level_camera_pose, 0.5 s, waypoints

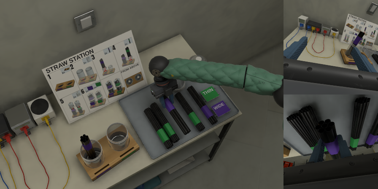R 93 1320 675, 19 92 -33, 86 0 51, 33. L -313 1162 113, -42 12 90, 90 -8 43, 110. Base. Camera 1407, -1 88 48, 100 2 0
R523830419519592467586500551033 L422791278458512590590492543110 B500500500

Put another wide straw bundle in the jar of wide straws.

R493798395498600498585503553021
